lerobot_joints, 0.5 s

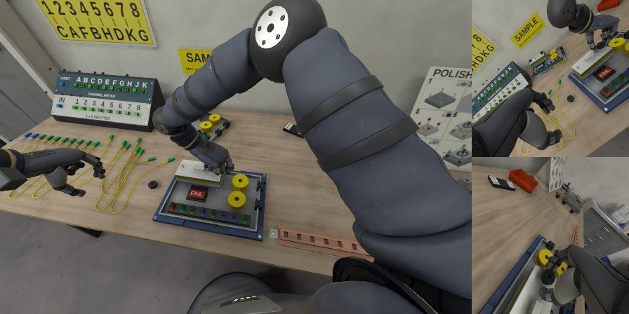R joints 120 -11 -141 81 136 -87 173, 475 -50 891, 0 0 -100, -40 -92 0, 38, tips 15 19 125, 23 72 125, 6 72 125, -10 40 66, -21 39 59. L joints 126 81 -119 127 88 -56 17, 450 280 974, 0 0 -100, -87 50 0, 39, tips 15 -19 125, 23 -74 125, 7 -74 126, -10 -40 66, -21 -39 59. Torso joints 622. Base. Head -15 48. Camera 127 -20 1332, 65 -17 -74, -26 -97 0
{"right_j1.pos": 120.3, "right_j2.pos": -10.9, "right_j3.pos": -140.7, "right_j4.pos": 80.5, "right_j5.pos": 136.2, "right_j6.pos": -87.0, "right_j7.pos": 172.7, "right_grip.pos": 40, "right_thumb_x.pos": 14.5, "right_thumb_y.pos": 19.3, "right_thumb_z.pos": 124.8, "right_index_x.pos": 23.4, "right_index_y.pos": 72.4, "right_index_z.pos": 125.4, "right_middle_x.pos": 6.1, "right_middle_y.pos": 72.0, "right_middle_z.pos": 124.7, "right_ring_x.pos": -9.6, "right_ring_y.pos": 39.8, "right_ring_z.pos": 65.7, "right_little_x.pos": -21.5, "right_little_y.pos": 38.7, "right_little_z.pos": 59.1, "left_j1.pos": 125.5, "left_j2.pos": 81.1, "left_j3.pos": -118.6, "left_j4.pos": 126.7, "left_j5.pos": 87.8, "left_j6.pos": -56.3, "left_j7.pos": 17.3, "left_grip.pos": 41, "left_thumb_x.pos": 15.0, "left_thumb_y.pos": -19.5, "left_thumb_z.pos": 124.5, "left_index_x.pos": 23.3, "left_index_y.pos": -73.7, "left_index_z.pos": 125.4, "left_middle_x.pos": 6.8, "left_middle_y.pos": -74.2, "left_middle_z.pos": 125.7, "left_ring_x.pos": -10.0, "left_ring_y.pos": -40.2, "left_ring_z.pos": 66.1, "left_little_x.pos": -21.2, "left_little_y.pos": -38.6, "left_little_z.pos": 59.3, "t1.pos": 622.1, "forward.pos": 0.0, "left.pos": 0.0, "turn_left.pos": 0.0, "pan.pos": -15.1, "tilt.pos": 48.0}

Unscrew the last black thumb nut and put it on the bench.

{"right_j1.pos": 120.3, "right_j2.pos": -10.9, "right_j3.pos": -140.6, "right_j4.pos": 80.6, "right_j5.pos": 136.2, "right_j6.pos": -87.0, "right_j7.pos": 172.7, "right_grip.pos": 23, "right_thumb_x.pos": 14.7, "right_thumb_y.pos": 29.4, "right_thumb_z.pos": 124.8, "right_index_x.pos": 23.4, "right_index_y.pos": 64.9, "right_index_z.pos": 125.4, "right_middle_x.pos": 6.1, "right_middle_y.pos": 64.3, "right_middle_z.pos": 125.6, "right_ring_x.pos": -9.6, "right_ring_y.pos": 39.9, "right_ring_z.pos": 65.9, "right_little_x.pos": -21.3, "right_little_y.pos": 38.7, "right_little_z.pos": 59.1, "left_j1.pos": 125.5, "left_j2.pos": 81.1, "left_j3.pos": -118.6, "left_j4.pos": 126.7, "left_j5.pos": 87.8, "left_j6.pos": -56.3, "left_j7.pos": 17.3, "left_grip.pos": 41, "left_thumb_x.pos": 15.2, "left_thumb_y.pos": -19.4, "left_thumb_z.pos": 124.5, "left_index_x.pos": 23.3, "left_index_y.pos": -73.1, "left_index_z.pos": 125.3, "left_middle_x.pos": 6.8, "left_middle_y.pos": -74.3, "left_middle_z.pos": 125.6, "left_ring_x.pos": -10.0, "left_ring_y.pos": -40.2, "left_ring_z.pos": 66.2, "left_little_x.pos": -20.5, "left_little_y.pos": -38.8, "left_little_z.pos": 59.0, "t1.pos": 622.1, "forward.pos": 0.2, "left.pos": 0.0, "turn_left.pos": 0.0, "pan.pos": -15.0, "tilt.pos": 48.0}
